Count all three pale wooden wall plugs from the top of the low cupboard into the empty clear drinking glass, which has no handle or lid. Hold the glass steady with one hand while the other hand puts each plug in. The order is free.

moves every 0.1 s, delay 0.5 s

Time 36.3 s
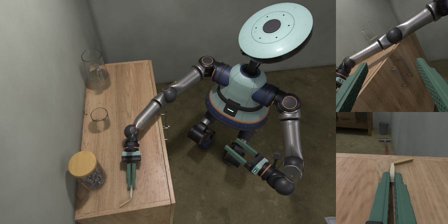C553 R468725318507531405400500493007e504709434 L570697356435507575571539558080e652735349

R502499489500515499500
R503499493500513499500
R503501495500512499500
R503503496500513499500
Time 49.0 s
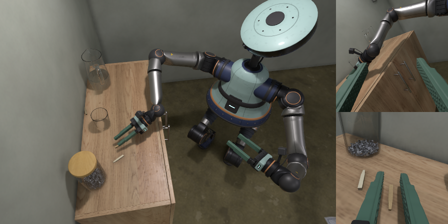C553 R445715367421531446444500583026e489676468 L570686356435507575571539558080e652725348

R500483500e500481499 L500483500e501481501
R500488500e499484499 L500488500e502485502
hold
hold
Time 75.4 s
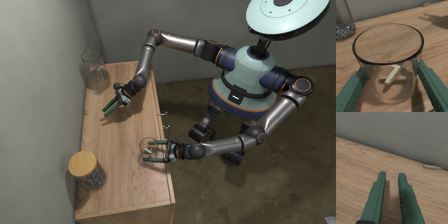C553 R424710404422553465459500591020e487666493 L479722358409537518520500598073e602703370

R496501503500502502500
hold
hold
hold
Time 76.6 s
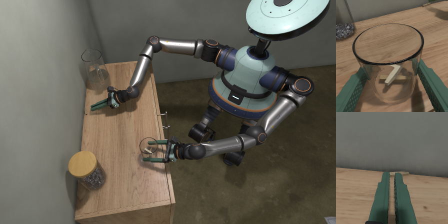C553 R403719416408535484483500599003e485672489 L479722358409537518520500598073e602703370

R499503500
hold
hold
hold
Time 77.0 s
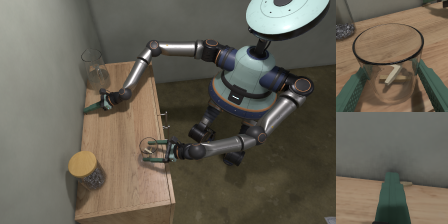C553 R395723415408535482480500598000e485675483 L479722358409537518520500598073e602703370

R500501501
R501502501
R505502501501498498500
R510502501501496496500
R516502502501494495500e501491517
R520501503502493494500
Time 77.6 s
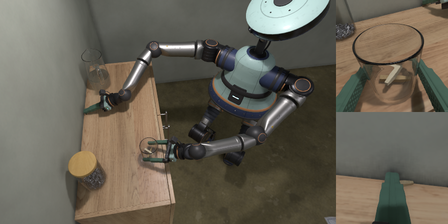C553 R394724415408535482480500598000e485676482 L479722358409537518520500598073e602703370

R523499503502493493500
R523500502502493493500
R518500502501494495500e503503520
R513500502501495497500
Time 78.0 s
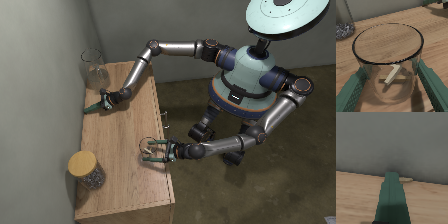C553 R396724415410538479478500597000e485675485 L479722358409537518520500598073e602703370

R507501501
R502499499500499499500
hold
hold
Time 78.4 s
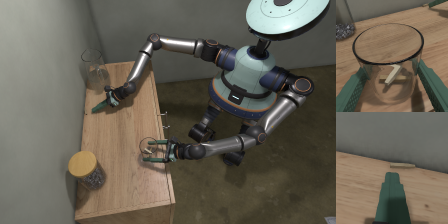C553 R406724417416547472468499595000e486672494 L479722358409537518520500598073e602703370

R492497499499503502500
R484494498499506504500
R476494497498508507500
R471496497498509508500
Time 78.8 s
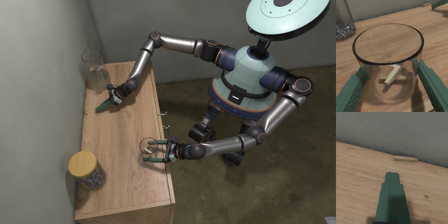C553 R409724417419550468463500593000e487673498 L479722358409537518520500598073e602703370

R474499496498508507500
R480501497499507506500
R489504499
R496505499
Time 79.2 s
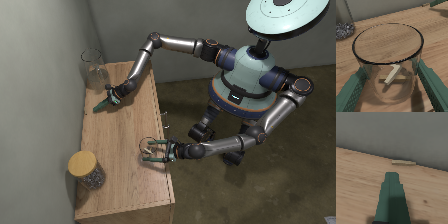C553 R406723417417547471467500594000e486673495 L479722358409537518520500598073e602703370

R499505500
R500504500
R500504500500501500500
hold
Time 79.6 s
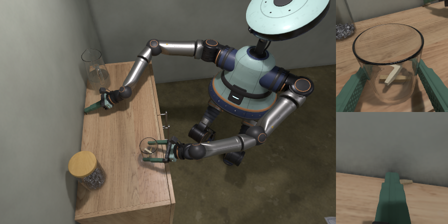C553 R395723415409537481479500598000e485675484 L479722358409537518520500598073e602703370

hold
hold
R502503497500499499500
R504503494500498498500
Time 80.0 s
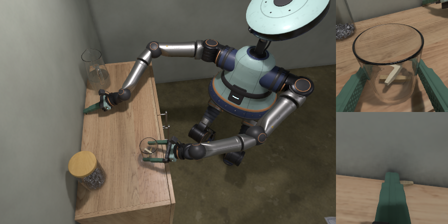C553 R394724415409536481480500598000e485677483 L479722358409537518520500598073e602703370

R505503492501498497500
R505503491501498497500
hold
hold
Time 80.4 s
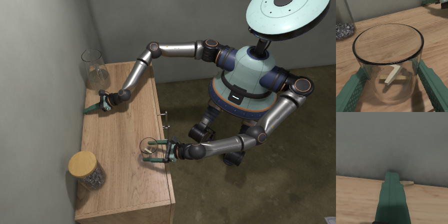C553 R394724415408536482481500598000e485677482 L479722358409537518520500598073e602703370

hold
R500499500500501500540
R500497502500502500540
R499496507500506501540
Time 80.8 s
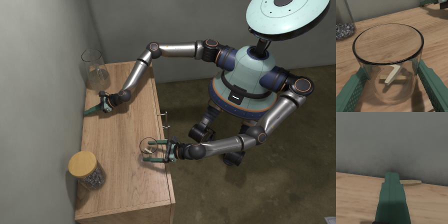C553 R396724411410538480478500598000e485676481 L479722358409537518520500598073e602703370

R497497512500509502540
R497499512500510503534
R497500511500509502500
R499503507500505501500
R500505503
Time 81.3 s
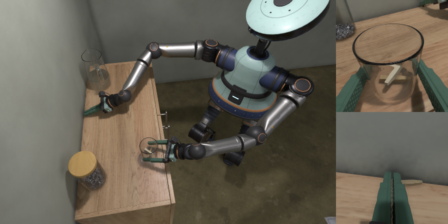C553 R396724412410538481479500598007e485676481 L479722358409537518520500598073e602703370

R500506501e499500496
R500505500
hold
R500501500500501500500
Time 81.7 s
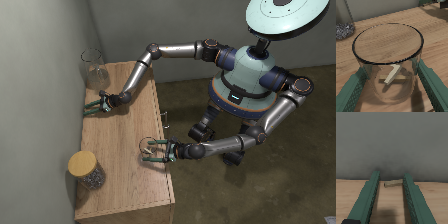C553 R395723417407535493493500600043e485677478 L479722358409537518520500598073e602703370

R499500500
R500500500500500500500
R500501501
R500500504
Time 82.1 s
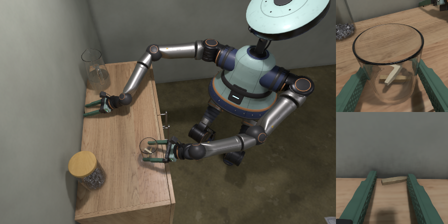C553 R395725417406535495494500600050e485677477 L479722358409537518520500598073e602703370

R499500508500501500500
R499500510500503500500
R501500509500505500500
R503500509500508499500
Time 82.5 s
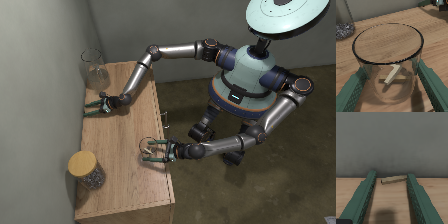C553 R394725417406535495495500600050e485677477 L479722358409537518520500598073e602703370

R505500508500511499500
R506500508500512499500
R507500508500512498500
R509500510499511497500
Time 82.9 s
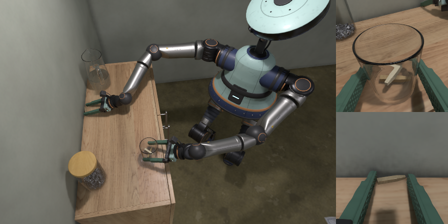C553 R394725420406535497497500600050e485677479 L479722358409537518520500598073e602703370

R510500511499510496500
R508500512499509496500
R507500512499507497500
R505500511499505497500
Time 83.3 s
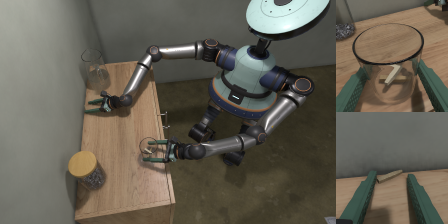C553 R396726424407536511511500599050e485678475 L479722358409537518520500598073e602703370

R503500509499504498500
R501500505500502499500
hold
hold
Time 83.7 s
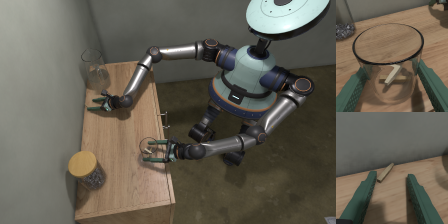C553 R400726429412541524526500597050e486677474 L479722358409537518520500598073e602703370

hold
R495499496499499497500
R490499492498499495500
R489500491498499494500
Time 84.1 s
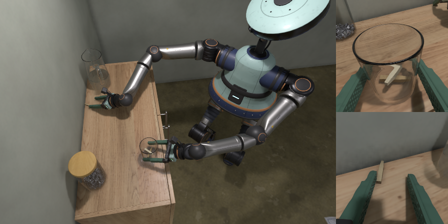C553 R402726432415544528532500595050e485677475 L479722358409537518520500598073e602703370

R491501491498498494500
R494501495
R498501498
hold
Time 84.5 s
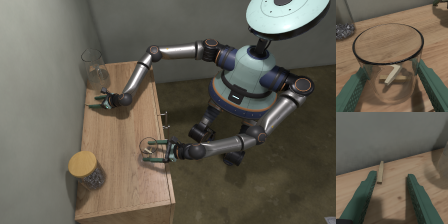C553 R401726432416546528531500595050e485677474 L479722358409537518520500598073e602703370

hold
R500500500500500500460
R500500500500500500460
R500500500500500500460
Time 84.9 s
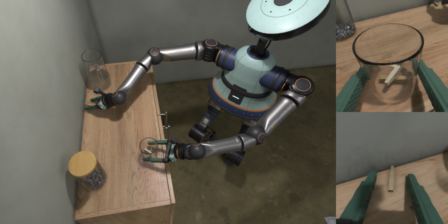C553 R397726428419553525529500596050e486677470 L479722358409537518520500598073e602703370

R500500500500500500465
hold
hold
hold
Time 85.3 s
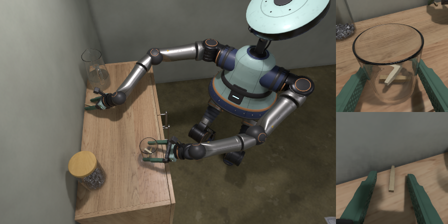C553 R397726428419553525529500596044e486677470 L479722358409537518520500598073e602703370

hold
hold
hold
R505494498
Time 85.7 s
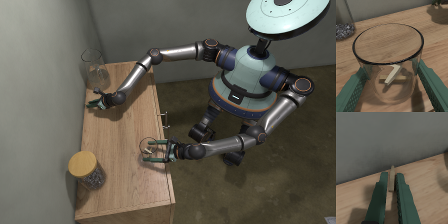C553 R397726428419553525529500596008e486677470 L479722358409537518520500598073e602703370

R511486496500499500500
R516479492500496498500
R519477488499492497500e499481517
R522479483499488495500e500482520
R524483479499484493500
R526485474499483493500
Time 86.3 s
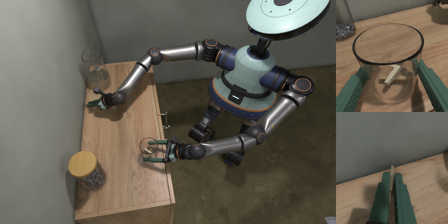C553 R398725428419553525529500596007e486677470 L479722358409537518520500598073e602703370

R530485471500482493500
R533486469500482493500
R536486467500482493500
R538486466501482492500
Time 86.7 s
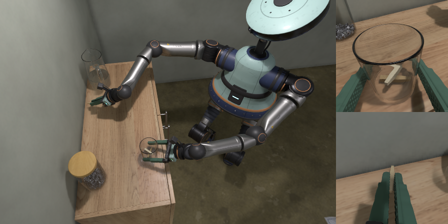C553 R406716423419556515518500598007e485670478 L479722358409537518520500598073e601704370

R540486465502482492500
R540487465502483493500e502489489
R541488464502483494500e503488487
R541488465502482494500
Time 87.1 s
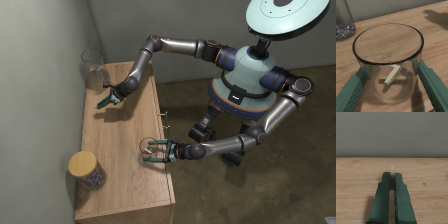C553 R419709411424565494491500600007e486667483 L479722358409537518520500598073e602703370

R542488464503482493500
R541490466504483493500
R541491466504482494500
R540492468504482495500
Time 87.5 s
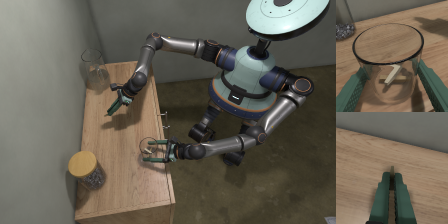C553 R436703396436573476465499594007e486663481 L479722358409537518520500598073e602703370

R538493469505482495500
R535495471505482495500
R534497473505482495500e509494475
R529499477505483496500
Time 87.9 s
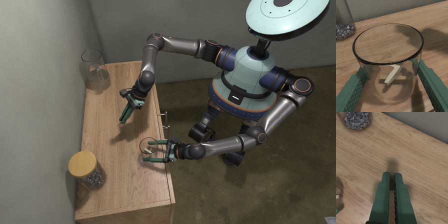C553 R454698381451580465442500581007e488659473 L479722358409537518520500598073e602704370

R525502481505483497500
R519510485505485498500
R511518489503490499500
R505526492502494499500
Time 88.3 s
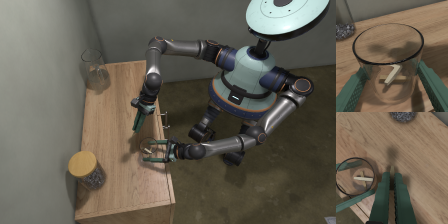C553 R472695368468586460421500562007e491657462 L479722358409537518520500598073e602704370

R501532494
R499531495
R498527496
R498519498
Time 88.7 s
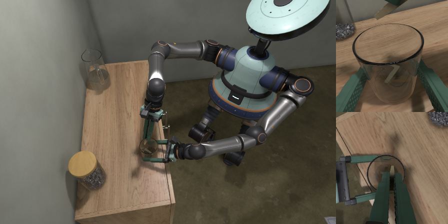C553 R483697360482590461409499541007e495657453 L479722358409537518520500598073e602703370

R499512499
R500505499
hold
hold
